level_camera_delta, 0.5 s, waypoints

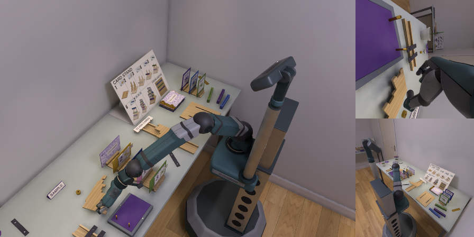R -260 1216 700, -58 79 21, -34 0 -94, 32, tips 16 15 108, 16 79 109, 6 43 74. Base. Camera 1279, 5 69 72, 100 -7 0

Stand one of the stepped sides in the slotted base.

R499553500500500500501t499500500i500501500m500500501 B500500500
